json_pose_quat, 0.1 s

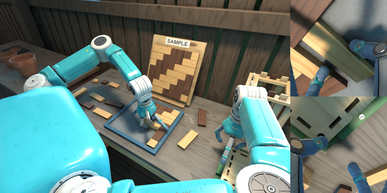R 543 -314 72, 1 0 -100, -33 94 0, 42, tips 0 -28 124, 96 0 108, 0 28 123, -94 0 111. L 403 -16 32, 17 -1 -99, -94 -31 -15, 44, tips 0 28 124, 91 0 113, 0 -29 123, -94 0 111. Base. Camera 84 -448 588, 45 65 -60, 81 -59 -4
{"right": {"position": [0.543, -0.314, 0.072], "rotation": [0.003, -0.166, 0.986, 0.001], "gripper": 0.042, "thumb": [0.000, -0.028, 0.124], "index": [0.096, 0.000, 0.108], "middle": [0.000, 0.028, 0.123], "ring": [-0.094, 0.000, 0.111]}, "left": {"position": [0.403, -0.016, 0.032], "rotation": [0.043, -0.806, 0.586, -0.071], "gripper": 0.044, "thumb": [0.000, 0.028, 0.124], "index": [0.091, 0.000, 0.113], "middle": [0.000, -0.029, 0.123], "ring": [-0.094, 0.000, 0.111]}, "base": [0.000, 0.000, 0.000]}

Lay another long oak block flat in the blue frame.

{"right": {"position": [0.543, -0.314, 0.071], "index": [0.095, 0.000, 0.109], "middle": [0.000, 0.027, 0.123], "ring": [-0.097, 0.000, 0.108]}, "left": {"position": [0.413, -0.012, 0.033], "rotation": [0.067, -0.803, 0.585, -0.091], "gripper": 0.043, "index": [0.095, 0.000, 0.110], "middle": [0.000, -0.028, 0.123], "ring": [-0.096, 0.000, 0.109]}}
